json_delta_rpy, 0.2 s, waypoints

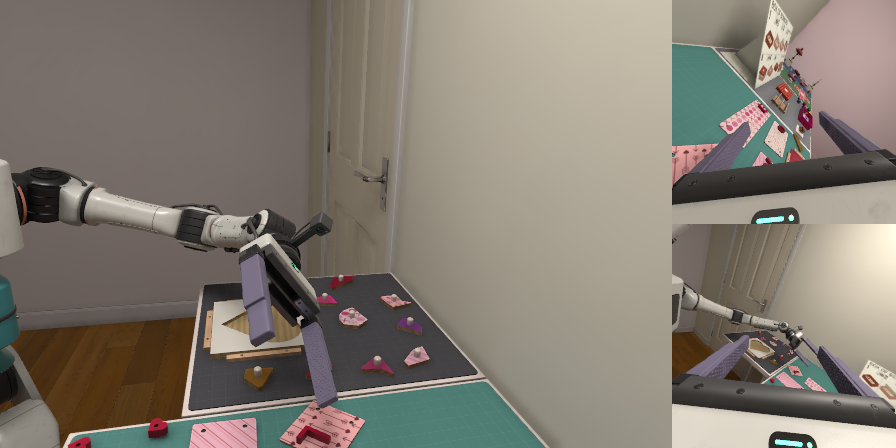R 403 -157 319, 30 95 -7, 92 -27 27, 128. L 744 121 154, 66 -70 -28, -23 -55 80, 128. Base. Camera 974 -218 435, -46 84 -28, 87 49 3

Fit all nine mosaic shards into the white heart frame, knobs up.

{"right": {"position": {"x": -0.1, "y": -0.1, "z": 0.1}}, "left": {"position": {"x": -7.7, "y": -12.2, "z": -47.3}, "rotation": {"roll": 11.4, "pitch": 12.7, "yaw": 2.6}}}
